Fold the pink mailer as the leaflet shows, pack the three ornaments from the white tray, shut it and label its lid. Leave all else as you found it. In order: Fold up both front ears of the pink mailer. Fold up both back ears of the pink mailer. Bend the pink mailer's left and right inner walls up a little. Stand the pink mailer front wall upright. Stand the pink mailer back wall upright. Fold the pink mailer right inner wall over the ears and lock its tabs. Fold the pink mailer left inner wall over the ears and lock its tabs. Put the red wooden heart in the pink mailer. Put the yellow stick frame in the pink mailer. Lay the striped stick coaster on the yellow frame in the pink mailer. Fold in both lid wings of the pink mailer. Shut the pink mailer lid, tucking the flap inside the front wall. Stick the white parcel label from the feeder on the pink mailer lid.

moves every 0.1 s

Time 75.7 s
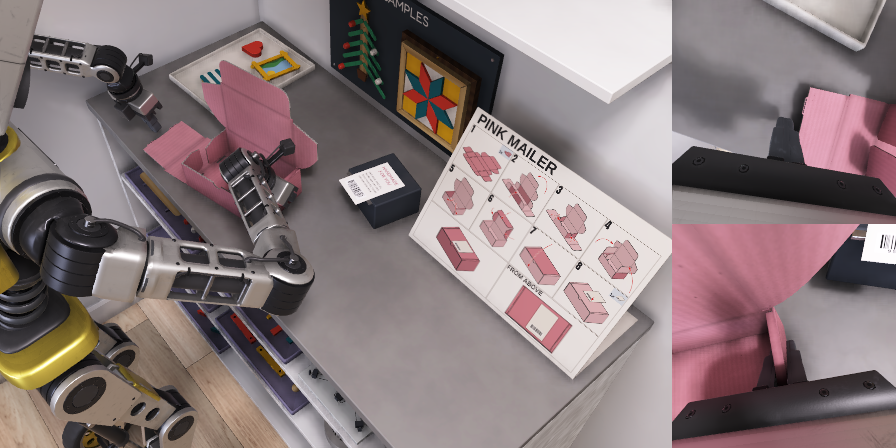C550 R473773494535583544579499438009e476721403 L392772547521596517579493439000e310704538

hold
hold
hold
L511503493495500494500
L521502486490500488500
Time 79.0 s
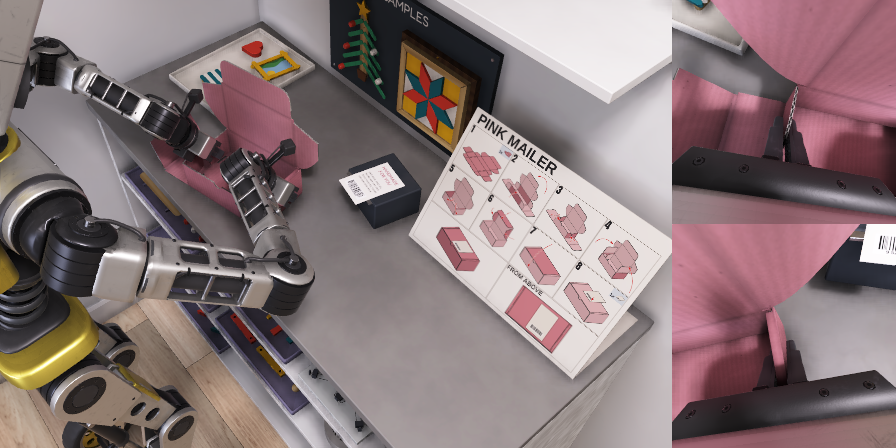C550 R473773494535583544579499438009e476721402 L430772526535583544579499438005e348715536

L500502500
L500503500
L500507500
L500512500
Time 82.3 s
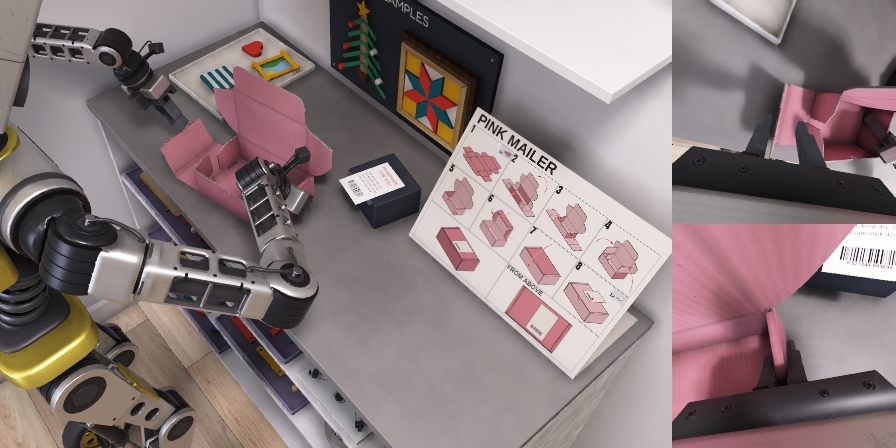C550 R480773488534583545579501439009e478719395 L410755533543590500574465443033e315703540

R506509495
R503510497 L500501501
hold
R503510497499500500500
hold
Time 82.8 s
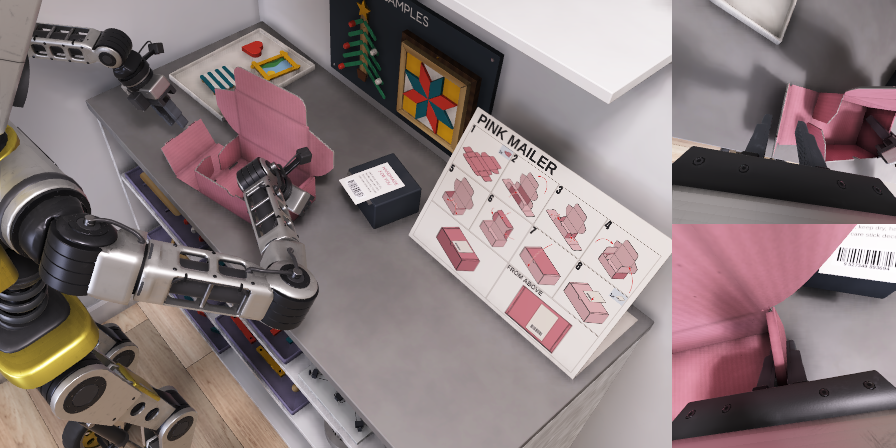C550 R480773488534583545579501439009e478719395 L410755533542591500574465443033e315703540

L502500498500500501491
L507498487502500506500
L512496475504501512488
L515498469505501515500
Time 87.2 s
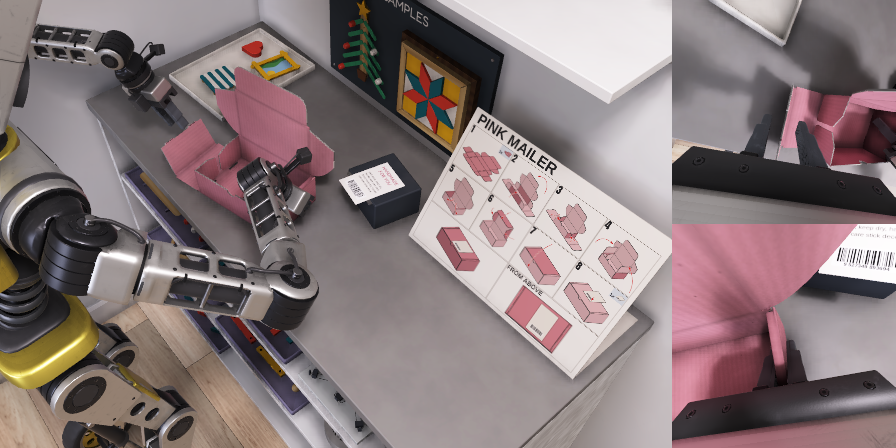C550 R481773488534583545579501439009e478719395 L410758533540592502575468442035e317704540

L512524492498500498500
L511523493498500498496
L509518494497500496500
L507511497497500495500
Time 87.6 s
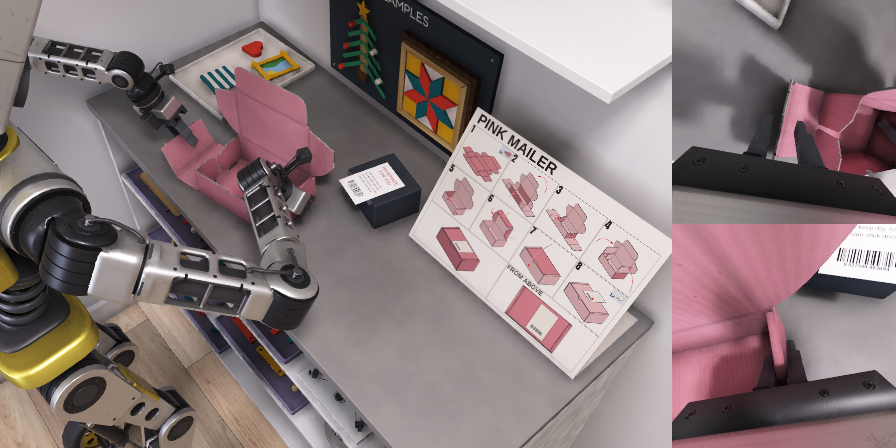C550 R481773488534583545579501439009e478719395 L415767530544590498574463444031e319709539

L504505499498500497500
hold
L501500500
L501500500500500500469
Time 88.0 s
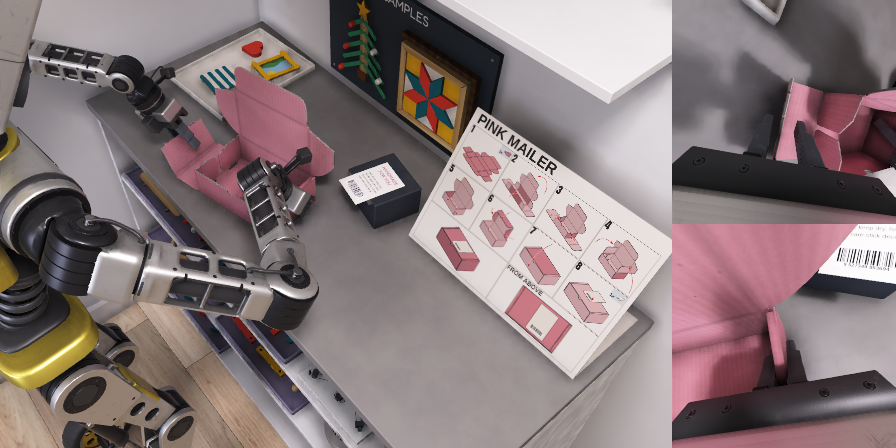C550 R481773488534583545579501439009e478719395 L416768529547588497573460445031e319710539

hold
hold
hold
L502498499
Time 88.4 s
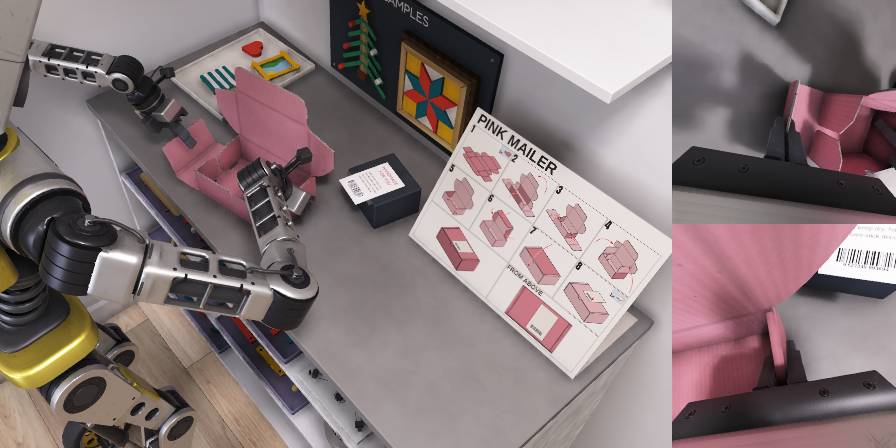C550 R481773488534583545579501439009e478719394 L415768530547588497573460445002e319710539

L504488497
L507477495
L512472491
L516473488
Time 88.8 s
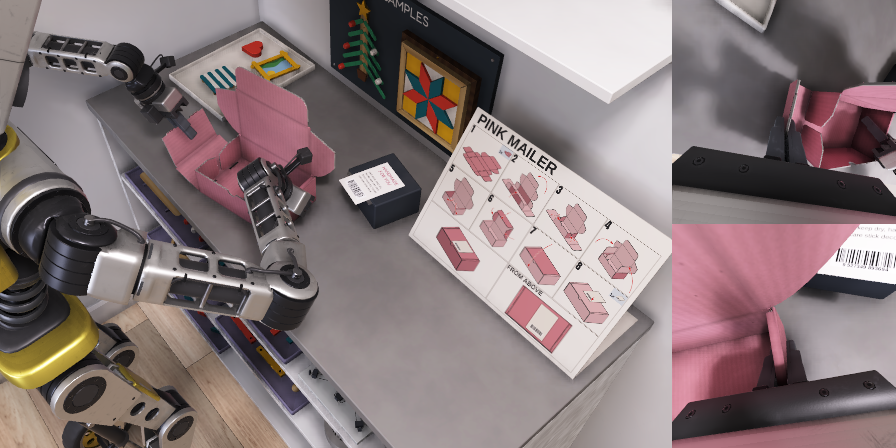C550 R481773488534583545579501439009e478719394 L418759528546589498573461444002e321708540

L520477485e518493505
L522482484e522496504
L524487482
L522492483
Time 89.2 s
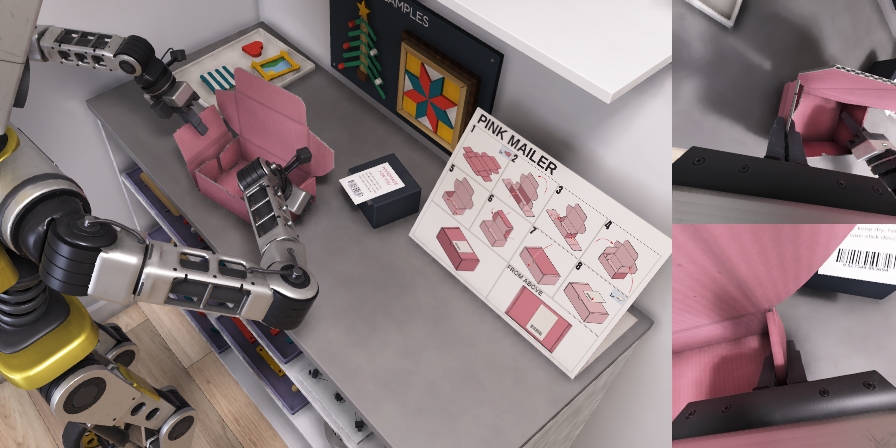C550 R481773488534583545579500439009e478719395 L427751521546589497573460445002e331706541

L509499494501500502500
L493505506503500504500
L483511514503500504500
L481514515502500503528
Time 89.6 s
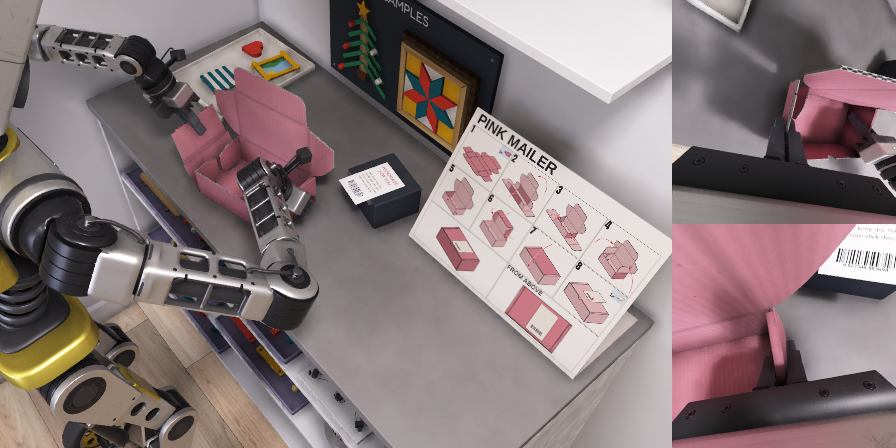C550 R481773488534583545579500439009e478719395 L423753523542591501575466443002e331706541

L488511510
L496502504
L496487504501500502500
L494476506503500505500
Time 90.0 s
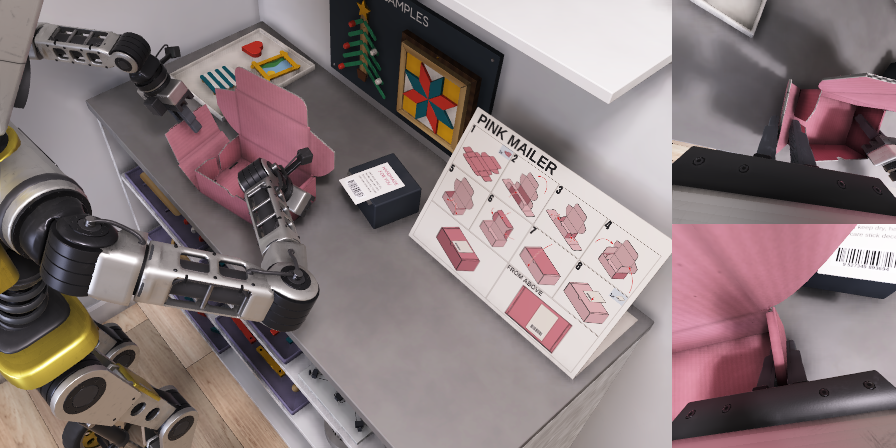C550 R481773488533583545580501439009e478719394 L420751526540592502576469443030e328705541

L493474506504500505500
L495478505503500504500
L496485504502500503500
L498491503501500502500
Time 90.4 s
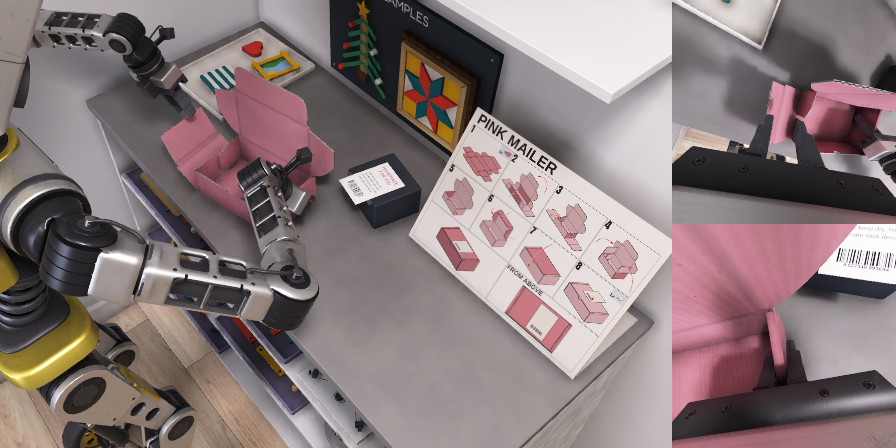C550 R481773488534583545580500439009e478719394 L417742528535593506577475441030e329700542

L500496502
L501499501500500501500
hold
hold
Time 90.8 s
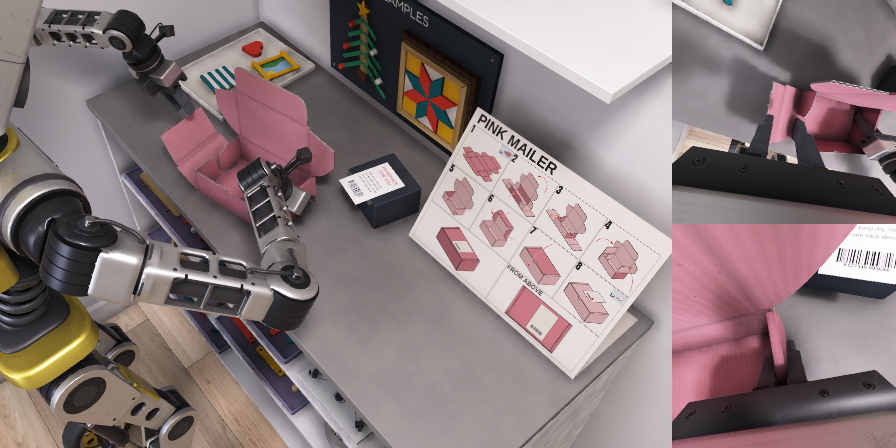C550 R481773488534583545580500439009e478719394 L417741528534594506577476441030e329700543

L489504510502500503480e492494500
L478508518504501506470
L479515517503501504500
L487523511
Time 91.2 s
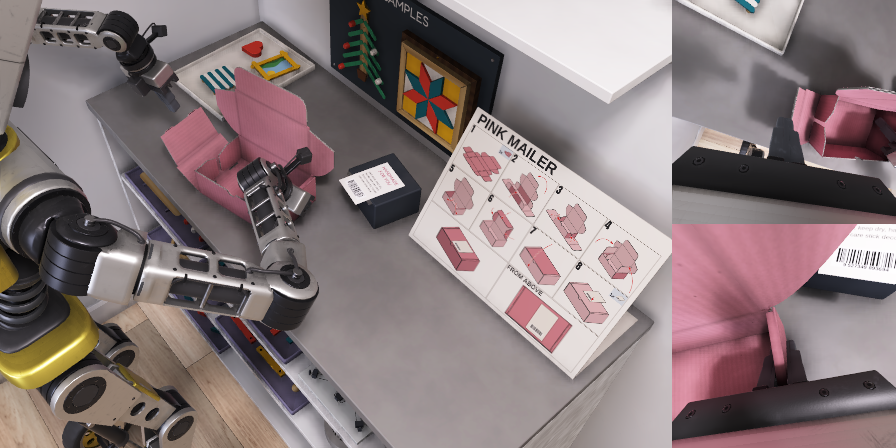C550 R481773488534583545580500439009e478719395 L410745533529595510578482440000e324698542

L496529505499500498500
L503531499497500496507
L511527492494500493500
L520520486492500490524
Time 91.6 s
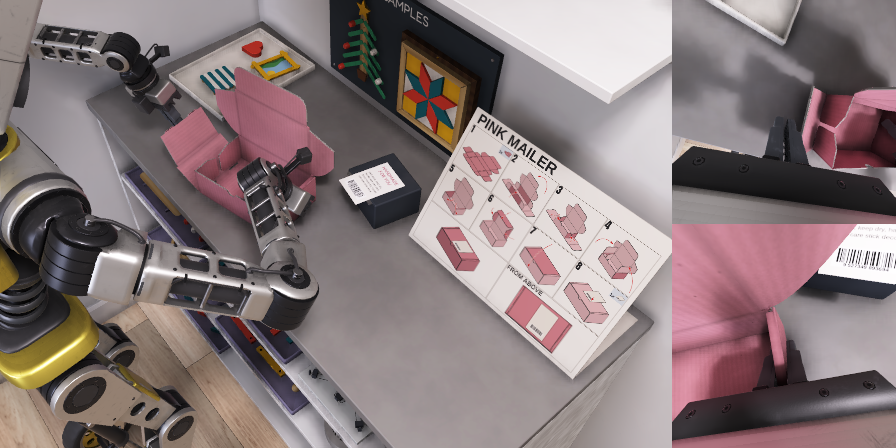C550 R481773488534583545580500439009e478719394 L411757533535594505576475441004e320704541

L524511483491500488500
L525504482491500488534
L522499484493500491500
L518495487496500494507
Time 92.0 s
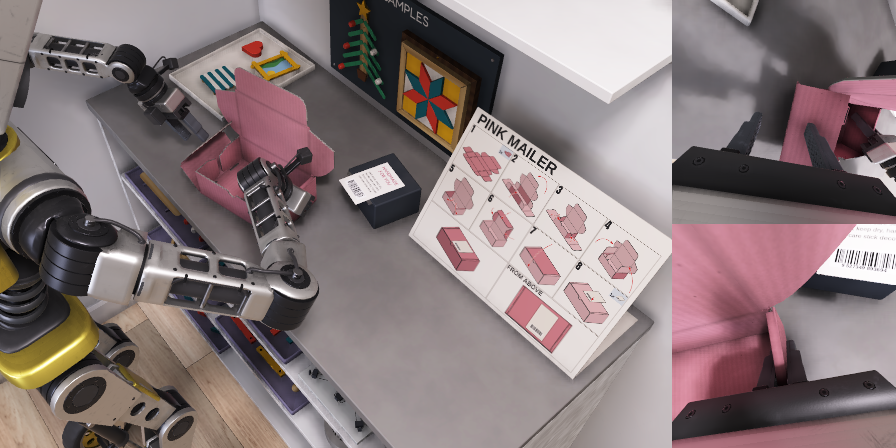C550 R481773488534583544579500439009e478719395 L421759525551586493570454446063e322708540

L521496485497500496500e515503501
L525499481497500497500
L525501481
L523502483
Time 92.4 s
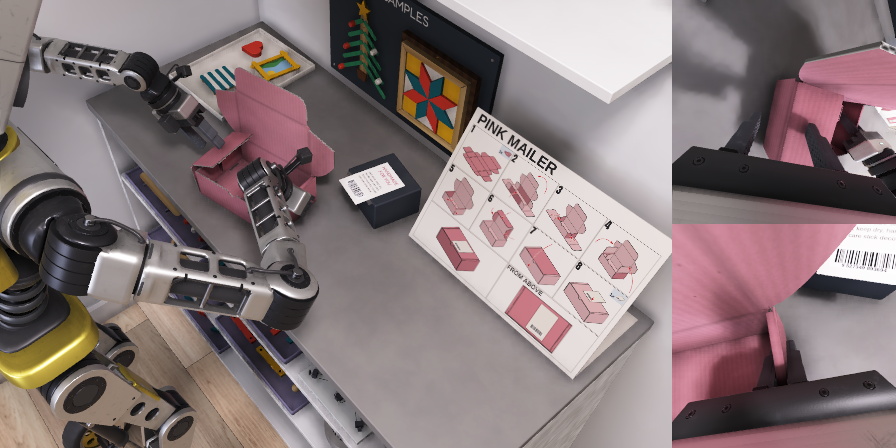C550 R481773488534583544579500439009e478719395 L430758518554584491569450447062e330711540

L522502484
L521502486502500501500
L516506492508499505500
L510509500515497509500
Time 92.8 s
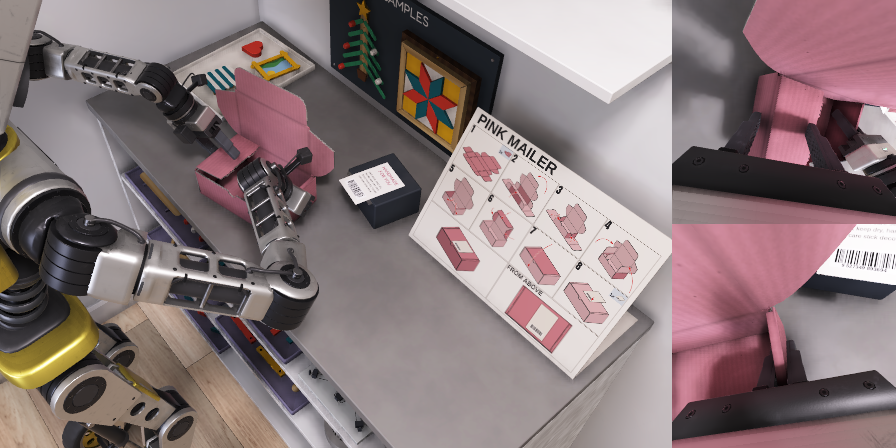C550 R481773488534583544579500439009e478719395 L439760512550587499572458444063e342713538

L507508505519496512500e536493496
L505508507520497512497e537492494
L504509508519498510500e532495492
L503512508517498508494
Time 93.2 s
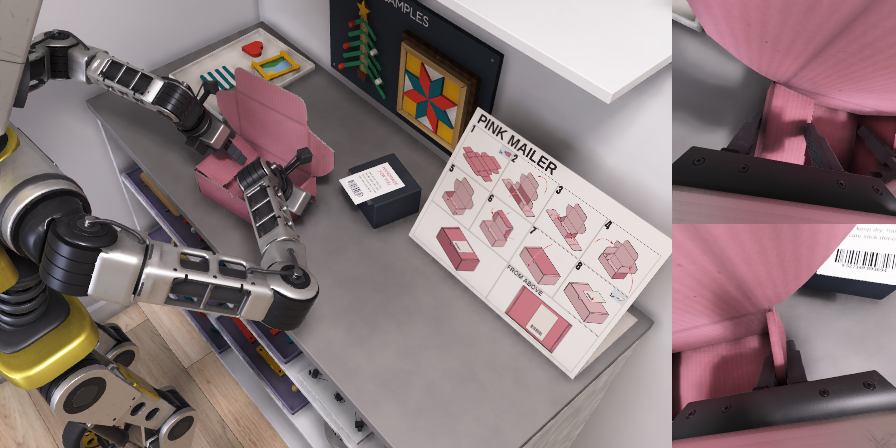C550 R481773488534583544579500439009e478719395 L441763515535590527578487439054e357711536

L502514508513499505500
L500515508510500501490
L498516508508500499500
L498516507506500498486
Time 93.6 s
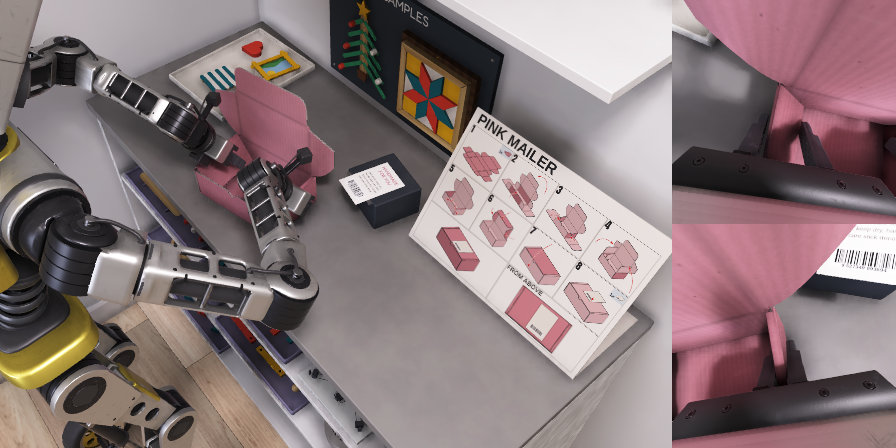C550 R481773488534583544579500439009e478719395 L440769518534585541579498439032e361713533

L496511508505500499500
L495507508503500500486
L496506507502499501500
L498504504501499501491
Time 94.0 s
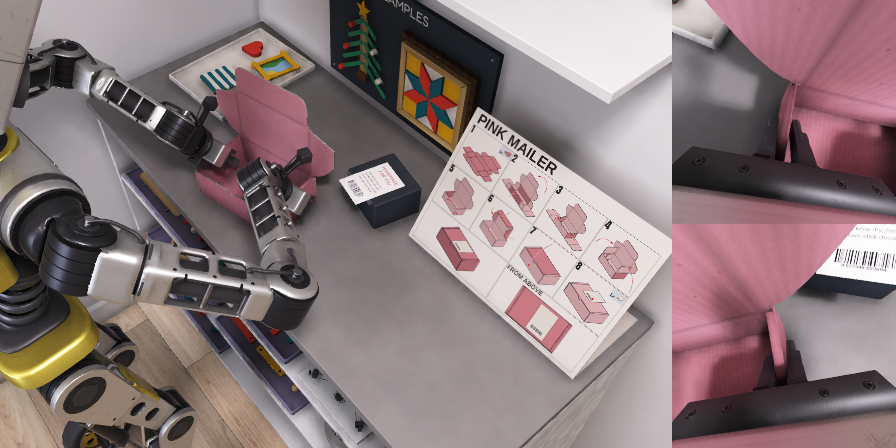C550 R481773488534583544579500439009e478719395 L439771520534583545579500439013e359714533

L498504503500500501491
L499503501
L500504500
L500505500
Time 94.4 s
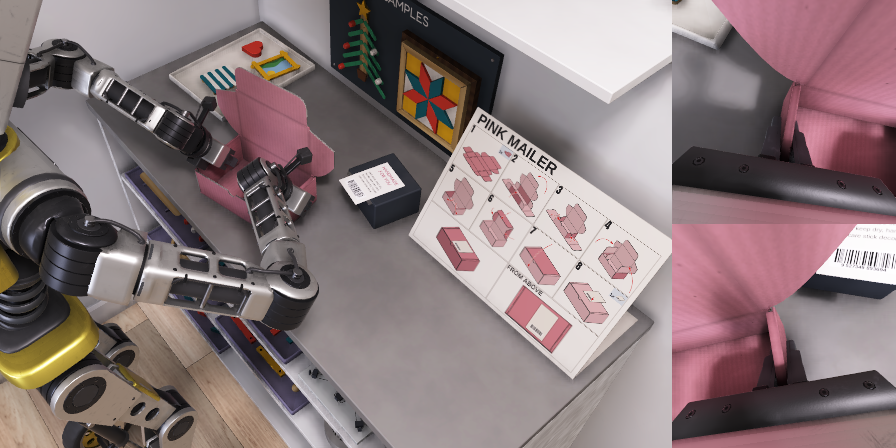C550 R481773488534583544579500439009e478719395 L438772520535582545579500439010e359715533

L500509500500500501497
L500514500
L500520500
L501526499e501507497
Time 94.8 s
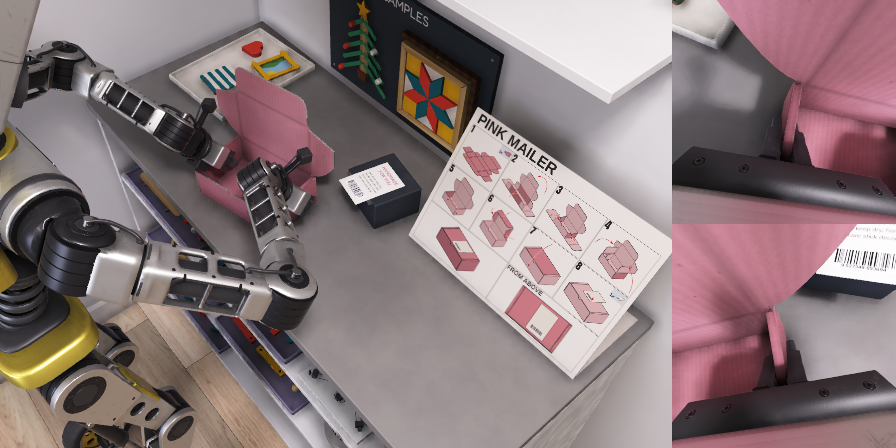C550 R481773488534583544579500439009e478719395 L438772520535582546579500439009e359715533

L500529499
L500530499
L501530500
L501528500499501500504
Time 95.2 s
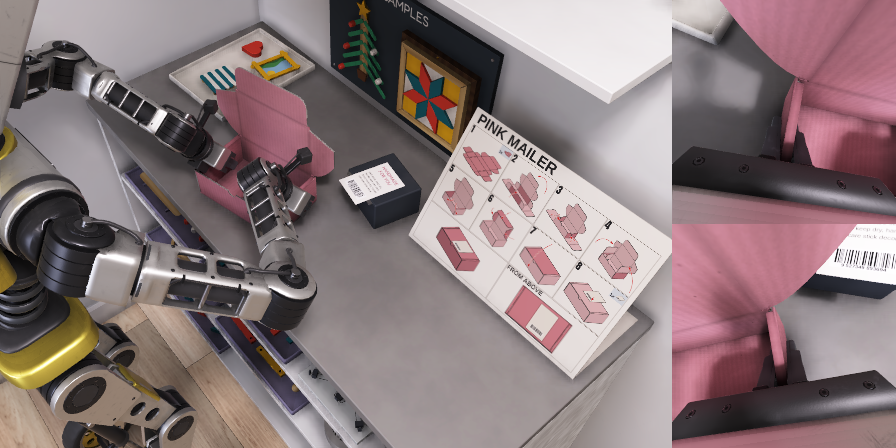C550 R481773488534583544579500439009e478719395 L438774520533583544579501439010e360715533

L501523500
L501516501
L501509502
L501503503504499498500
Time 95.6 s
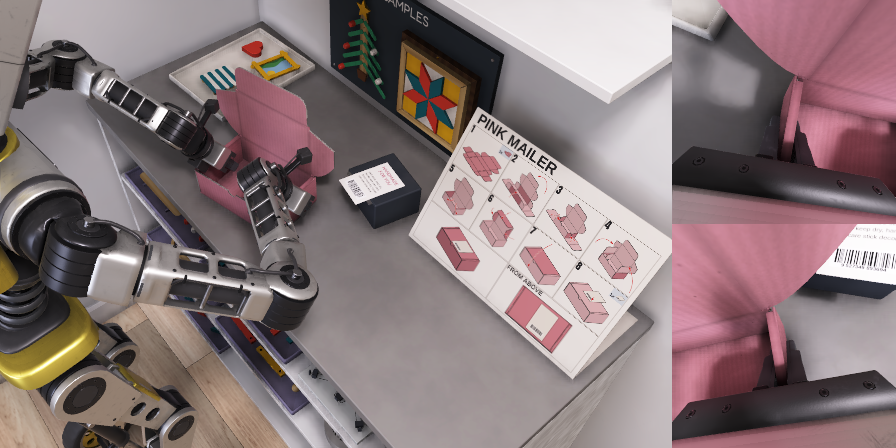C550 R481773488534583544579500439009e478719395 L438774520533585541579499438014e359715533

L501500503
L501498502
L501499502
L501500501
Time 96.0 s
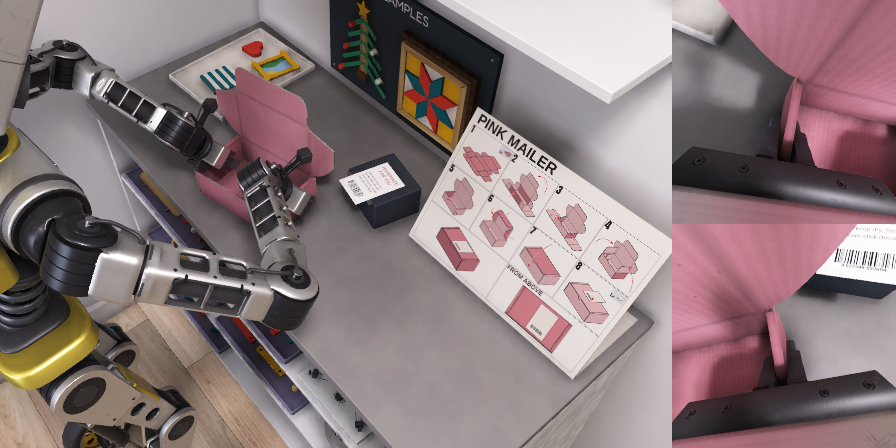C550 R481773488534583544579500439009e478719395 L438773520534583544579500439014e359715533

hold
hold
L503505501500500500486
L505508501
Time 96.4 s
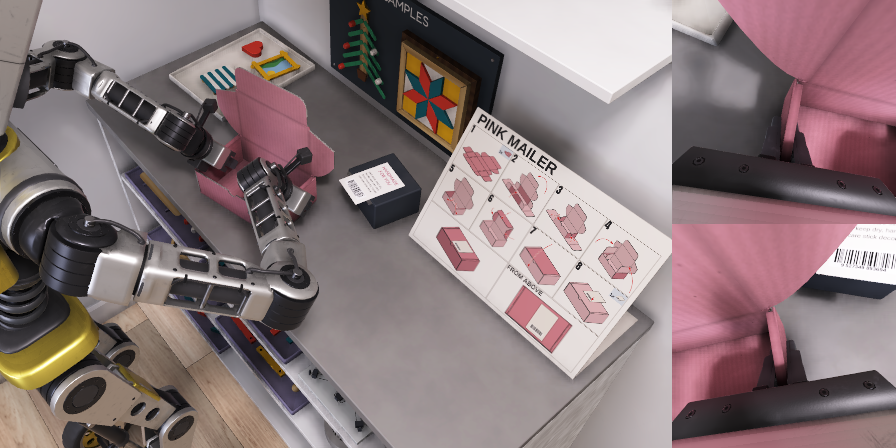C550 R481773488534583544579500439009e478719395 L438773520534583544579500439009e359715533

R501508499 L504507502
R501507500 L505506503500501500500
R503506506500502501500 L510505513500503500500
R505506514500504501500 L515505524500505500500e498492504
